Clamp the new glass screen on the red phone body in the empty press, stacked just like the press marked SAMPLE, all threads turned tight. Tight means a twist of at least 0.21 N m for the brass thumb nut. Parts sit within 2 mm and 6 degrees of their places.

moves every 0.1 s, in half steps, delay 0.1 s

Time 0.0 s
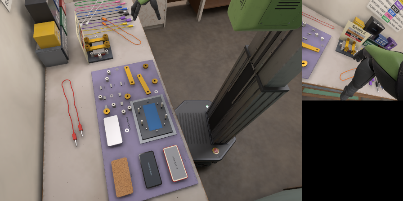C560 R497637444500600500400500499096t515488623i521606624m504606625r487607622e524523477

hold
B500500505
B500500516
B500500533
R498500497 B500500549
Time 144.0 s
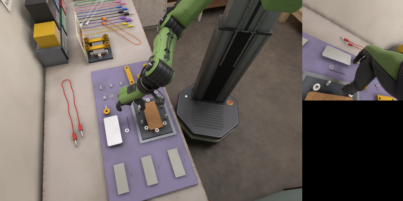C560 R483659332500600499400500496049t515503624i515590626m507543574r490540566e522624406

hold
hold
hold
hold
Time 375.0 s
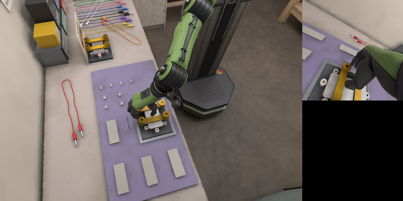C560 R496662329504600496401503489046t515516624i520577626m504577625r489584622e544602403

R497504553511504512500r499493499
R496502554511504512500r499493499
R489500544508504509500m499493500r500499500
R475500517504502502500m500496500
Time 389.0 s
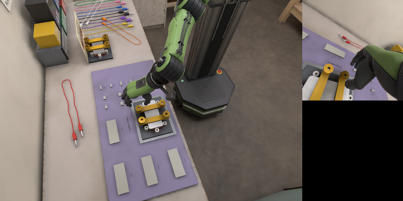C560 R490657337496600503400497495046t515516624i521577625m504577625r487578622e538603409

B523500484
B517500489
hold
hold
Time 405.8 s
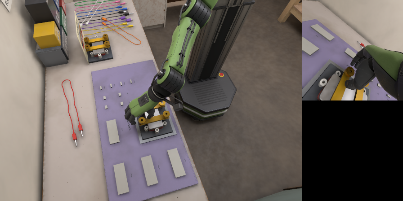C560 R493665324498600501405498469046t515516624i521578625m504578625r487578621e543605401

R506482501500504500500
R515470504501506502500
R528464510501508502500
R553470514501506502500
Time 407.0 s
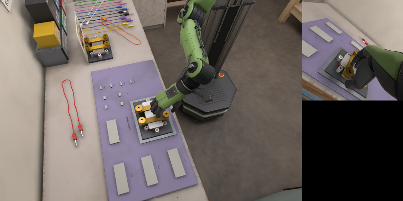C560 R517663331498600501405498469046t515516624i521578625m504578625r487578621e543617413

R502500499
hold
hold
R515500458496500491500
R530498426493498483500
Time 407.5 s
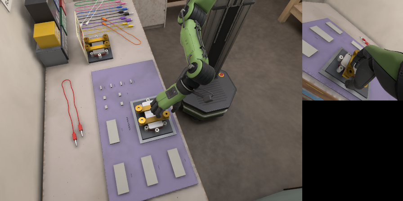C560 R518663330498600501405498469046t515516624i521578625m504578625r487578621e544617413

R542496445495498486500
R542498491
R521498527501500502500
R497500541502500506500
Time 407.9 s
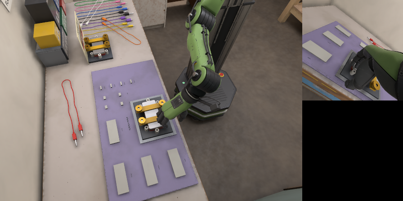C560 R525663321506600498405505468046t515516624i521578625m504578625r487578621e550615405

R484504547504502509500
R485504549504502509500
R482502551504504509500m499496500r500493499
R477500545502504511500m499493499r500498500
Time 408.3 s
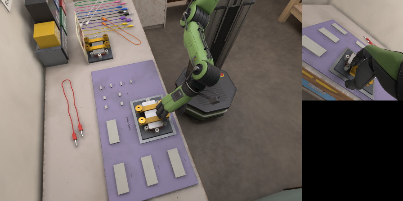C560 R523663329501600499405501467049t515516624i521578625m505583626r487579622e546618412

R471500515502502506500i499495500m499495499
R475500474501500497500m500499500r500501500
R498498433498500489500m500501500r500501500
R528498418495498482500
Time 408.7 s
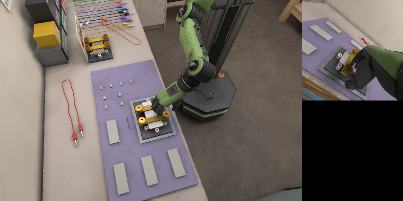C560 R518663332498600500405498469045t515516624i521577625m504576625r487577621e543617414

R544496448495498486500i500501500
R542494493498500494500
R519498528501500502500
R497502541502500506500
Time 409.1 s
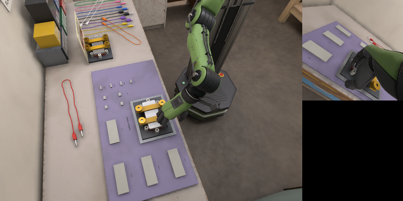C560 R525663321506600498405506468046t515516624i521577625m504578625r487578621e550615405

R485506549504502509500
R486504551502502511500
R482502551502504511500m499496500r499493500
R478500542502502511500m499493499r500498500
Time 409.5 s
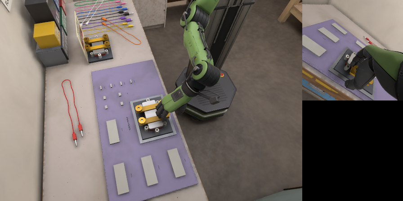C560 R523664329501600499405500468049t515516624i521578625m505583626r487579621e546618413

R472500512503502505500i499495500m500495500
R475500474502502499500i500495500m500499500r500501500
R498498433497500488500i500499500r500501500
R527498419495498482500m500501500
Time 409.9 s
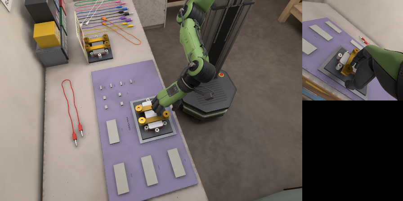C560 R518663331498600500405498469045t515516624i521577626m504576625r487577622e543617414

R544496448495498486500
R543494492498500494500
R521498527501500502500
R497502541502500506500
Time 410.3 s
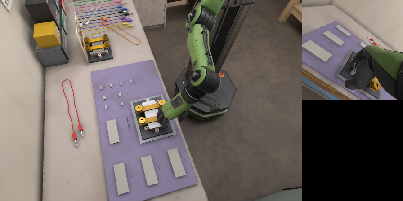C560 R525663321507600498405506468046t515516624i521577626m504577625r487578622e550615405

R485506549504502509500
R485504552504502509500r499493499
R482502551504504509500r500493499
R479500544502502511500m499493499r500498500
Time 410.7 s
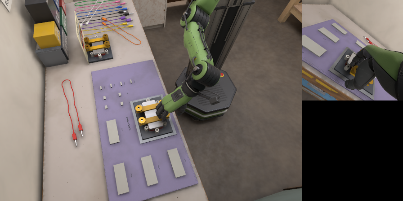C560 R523664329501600500405501468049t515516624i521577626m505583626r487579621e546618413

R473500514502502506500r500501500
R475500474501502497500i499495499m500499500
R498498433497500488500m500501500r500501500
R528498418495498482500i500499500
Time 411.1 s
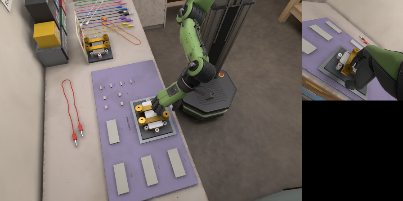C560 R518664332498600500405498469045t515516624i521577625m504577625r487578621e543617414

R544496448495498486500i500501500
R543494492
R519498528499500503500
R497502541502500506500
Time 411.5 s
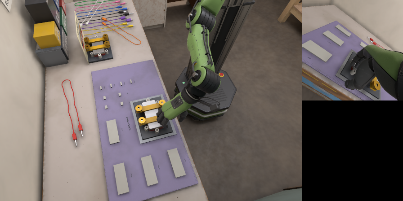C560 R525663321507600498405506468046t515516624i521577625m504578625r487578621e550615405

R485506549504502509500
R486504551504502509500
R482502551504504509500r499493500
R478500542504502509500m499493499r500498500
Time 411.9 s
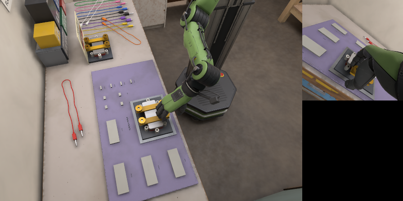C560 R523664329501600499405500468049t515516624i521578625m505584626r488579621e546618413

R473500514i499495500m500495499
R473500475501502497500i499494500m500499500r500501500
R498498433497500488500i500499500r500501500
R527498419495498482500
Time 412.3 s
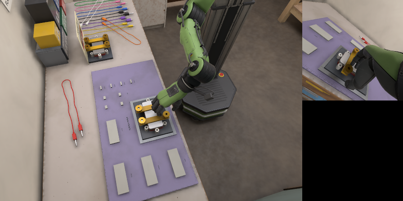C560 R518664332498600500405498469045t515516624i521577625m504576625r487577621e543617414

R544496448495498486500
R543496492
R521498527499500503500
R497500541502500506500
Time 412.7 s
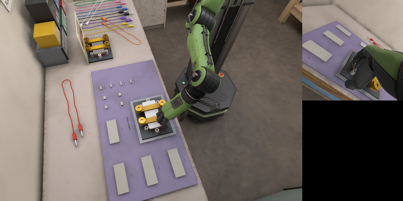C560 R525663321507600498406506468046t515516624i521577625m504577625r487578621e550615405

R485504549504502509500
R486504551504502509500r499493500
R483502553504504509500r499493500
R478500542502502511500m499493499r500498500
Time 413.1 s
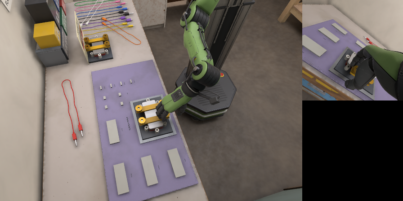C560 R523664329501600499405501468049t515516624i521577625m505583626r488579622e546618413

R470500513502502506500i499495500m500495499
R473500475501502497500i499494500m500499500r500501500
R499498435497500488500i500499500r500501500
R530498419495498482500m500501500r500501500
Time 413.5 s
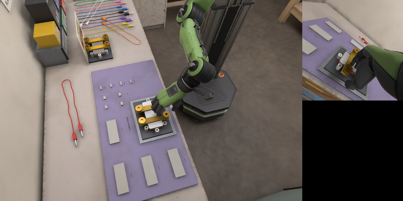C560 R518664332498600500405498469045t515516624i521577625m504576625r487577622e543617414

R544496448495498486500
R543496492498500494500
R519498528501500502500
R497502541502500506500
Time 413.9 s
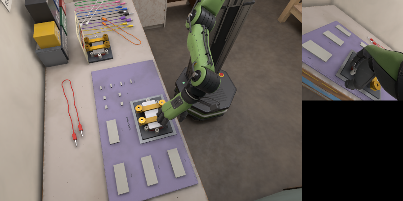C560 R525664321507600498405506468046t515516624i521577625m504577625r487578622e550615405

R484506547504502509500
R485504549504502509500r499493499
R483502553504504509500r499493499
R479500544502502511500m499493499r500498500
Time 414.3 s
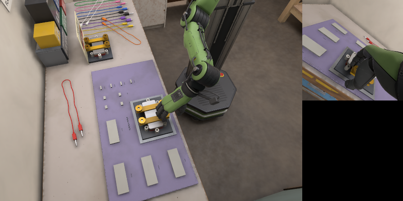C560 R523664329501600499405501468049t515516624i521577625m505583626r487579622e546618412

R476500514502502506500r500501500
R477500484502502499500i499494500m500499500
R486500476i500498500r500501500
Ri500500501m500501500
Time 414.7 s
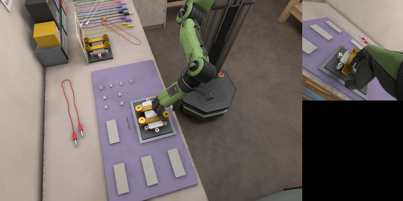C560 R518664332498600500405498469045t515516624i521577625m504576625r487578621e543617415

Ri500501500
hold
hold
hold
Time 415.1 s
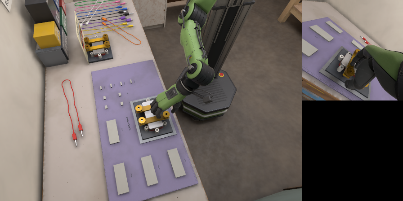C560 R518664331498600501405498469046t515516624i521577626m504577625r487578621e544617413

R514498457496498491500
R530496424493498483500
R543494442495498486500
R541498489
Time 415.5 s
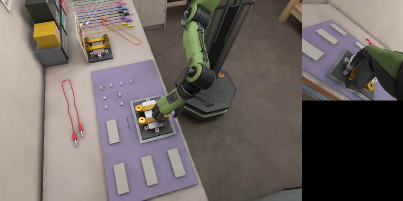C560 R520664323504600498405503468046t515516624i521577625m504577625r487578621e548615406

R520498525501500502500
R498500543502502506500
R485504549504502509500
R485504549504502509500
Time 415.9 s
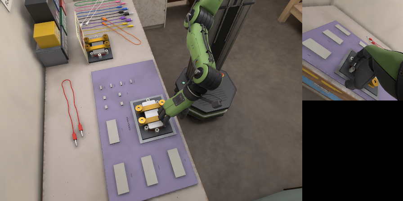C560 R525663324505600498405504468046t515516624i521577625m504577625r489584622e549617408

R482502551504502509500r500493500
R478500542502502511500m499493500r500498500
R471500515m500495500
R473500475501502497500i499495500m500499500r500501500
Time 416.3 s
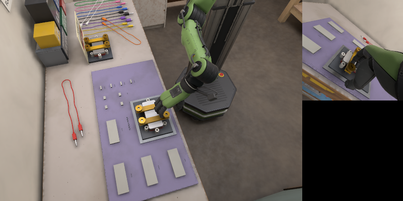C560 R521664333497600500405498468048t515516624i522581626m504578625r487577622e543618416

R498498433497500488500i500499500r500501500
R528498418495498482500m500501500
R544496448495498486500
R543496492498500494500
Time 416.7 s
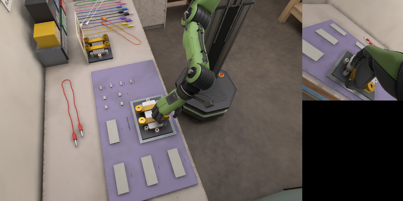C560 R520664323504600499405503468045t515516624i521577625m504577625r487578622e548615406

R519498528501500502500
R497502541502500506500
R485506549504502509500
R486504551504502509500r499493499
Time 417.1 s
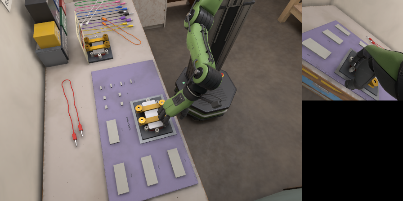C560 R525664324505600498406504467046t515516624i521577625m504577625r489583622e549617408

R482502551504504509500r499493499
R478500542502502511500m499493499r500498500
R472500512502502506500r500501500
R475500474501502497500i499495500m500499500
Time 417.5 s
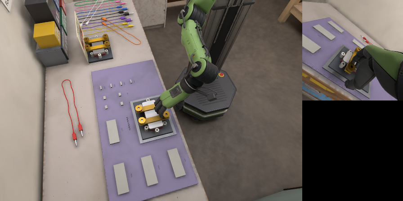C560 R521664333498600500405498468048t515516624i522581626m504578625r487576621e543618416

R498498433497500488500i500499500m500501500
R528498420496498483500
R543496449495498486500
R543494492
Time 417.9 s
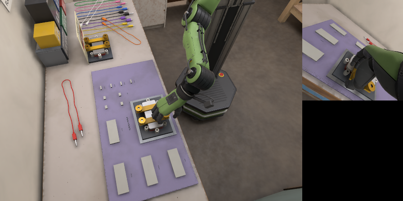C560 R520664323504600499405504468046t515516624i521577625m504577625r487578621e548615406

R521498527499500503500
R497502541502500506500
R484506547504502509500r499497500
R486504551504502509500
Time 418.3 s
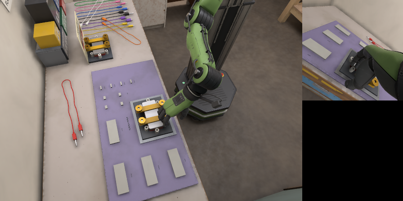C560 R525664324504600498406504467046t515516624i521577625m504578625r489584622e549617409

R482502551504504509500r499494500
R476500543504504509500m500493499r500498500
R472500512m500495499
R474500479502500499500i498495500m500499500r500501500
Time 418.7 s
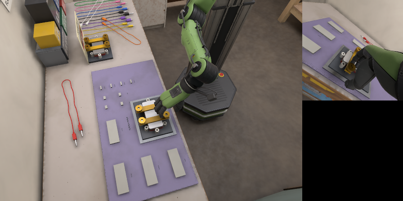C560 R521664333498600500405498468048t515516624i522581626m504578625r487577622e543618416

R491500465499500496500i499499500
R511502473498500494500
R529500492
R532496512499500498500
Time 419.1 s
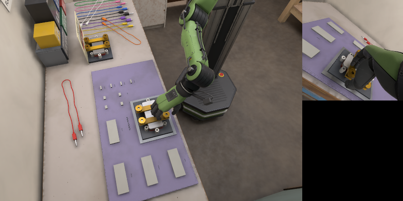C560 R519665328500600500405500469045t515516624i521577626m504577625r487578622e545617411

R511498531501500504500
R487502541501500509500
R475502517
R478500486500500500500i500496499
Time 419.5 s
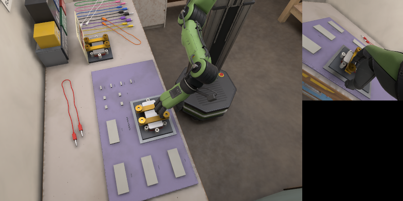C560 R521665333498600500405498468048t515516624i521581626m504578625r487578622e543619416

R489498476501500497500i500499500
hold
R497500499
hold
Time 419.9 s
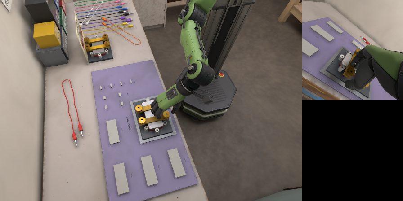C560 R518665330498600501405499469046t515516624i521577625m504577625r487578622e544617413

hold
hold
R517498457496500491500
R531496425495498482500
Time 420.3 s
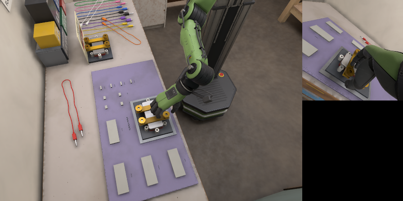C560 R518665331498600500405498469046t515516624i521577626m504577625r487578622e544617413

R542494445497498485500
R541498489
R521500527499500503500
R498500543502502506500
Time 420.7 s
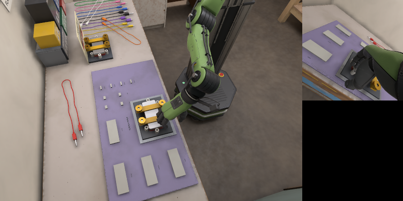C560 R525664321507600498406506468046t515516624i521577626m504577625r487578622e550615405

R485504549504502509500
R485504549504502509500r499493499
R480504552504504509500r500492499
R477500545504504509500m499493499r500497500
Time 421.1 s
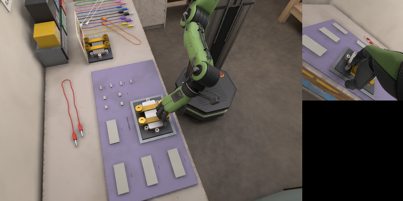C560 R523664328501600499405501467049t515516624i521577626m505583626r487579622e546618413

R475500517m500494499r500500501
R477500484500500500500i499495499m500499500
R486500476i500499500r500501500
Rm500501500
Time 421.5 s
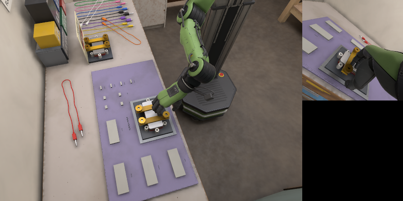C560 R518664332498600500405498468045t515516624i521577625m504576625r487577622e543618415

hold
hold
hold
hold
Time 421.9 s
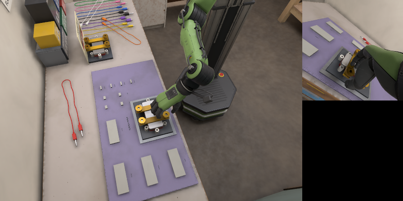C560 R518664331498600500405498468046t515516624i521577626m504577625r487578622e544617414

hold
R500492500e501492497
R500478500e501478497
R500462500e501464497
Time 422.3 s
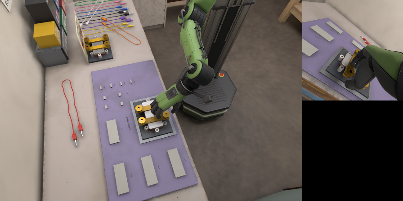C560 R518664331498600500405498468046t515516624i521577626m504577625r487578622e544617414

R501450502e499456498
R501444502e499452498
R500446500e499452498
R500454500e501454497
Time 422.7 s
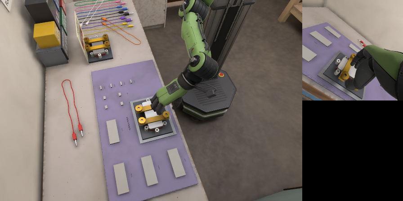C560 R518654330498600500405498468046t515516624i521577626m504577625r487578622e543608413

R500456500e502454499
R501456502e502454499
R501452502e500454500
R501452502e502454499
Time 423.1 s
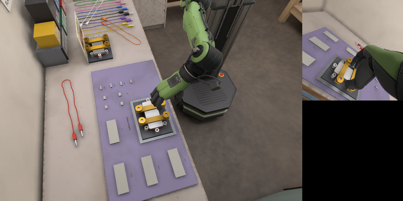C560 R518645330498600500405498468046t515516624i521577626m504577625r487578622e543598413

R500456500e502454499
R500466500e502456499
R500480500e502472499
hold
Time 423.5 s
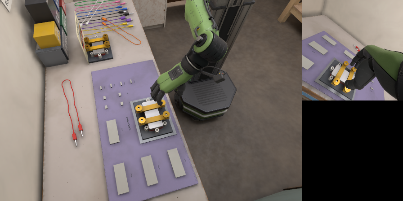C560 R518636330498600500405498468046t515516624i521577626m504577625r487578622e544589413

hold
hold
hold
hold
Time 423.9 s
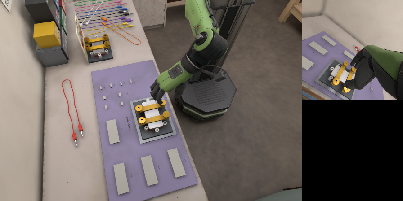C560 R518635330498600500405498468046t515516624i521577626m504577625r487578622e544588414

Rt500497501i500504501m500502501r500499500
Rt500489501i501510501m500509501r501486494
Rt500481500i502521500m501517501r502467476
Rt501480500i502521499m502523500r502465457
Rt501486499m502521499r504479454
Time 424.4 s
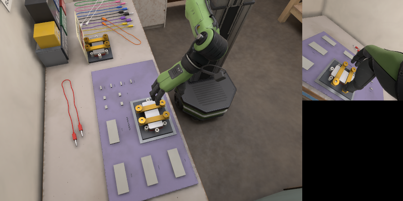C560 R518635330498600500405498468074t515503625i522593627m504590627r486552607e544588413

Rt500491499i501506499r502494470
Rt499494498i501504499r500499490
Rr500501496
Rt500498499
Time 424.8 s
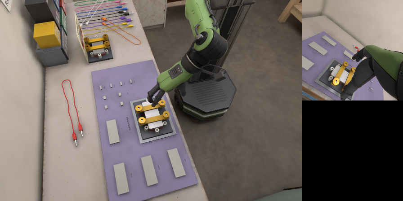C560 R518635330498600500405498468096t515489623i524604625m506606625r491539569e544588413

B505500498
Rt499500500 B515500493
Rt499500500 B527500487
Rt501500500 B537499481
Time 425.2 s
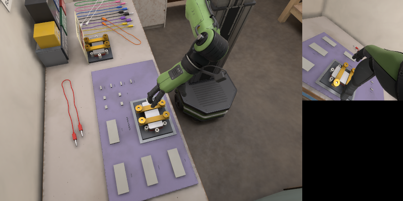C560 R517634328498600500405498469096t514488623i524606624m506607625r490541567e544588411

Rt501500500 B546499476
B554498473
R498500501 B561498471
B566498469
